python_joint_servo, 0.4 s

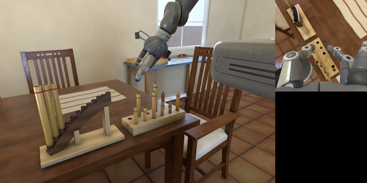R joints 34 40 49 126 -5 12 23, 531 203 239, 19 49 -85, 94 -35 0, 38, tips 0 -32 175, 30 125 157, 0 30 178, -30 125 157. Torso joints 866. Camera -145 426 402, 90 -28 -32, -31 -95 -3
arm.servo_j([0.587, 0.699, 0.854, 2.200, -0.088, 0.212, 0.406])
arm.gripper.move(0.038)
arm.move_thumb(0.000, -0.032, 0.175)
arm.move_index(0.030, 0.125, 0.157)
arm.move_middle(0.000, 0.030, 0.178)
arm.move_ring(-0.030, 0.125, 0.157)
torso.move(0.866)

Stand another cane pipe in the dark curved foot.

arm.servo_j([0.754, 0.742, 0.860, 2.194, -0.170, 0.222, 0.414])
arm.move_thumb(0.000, -0.033, 0.175)
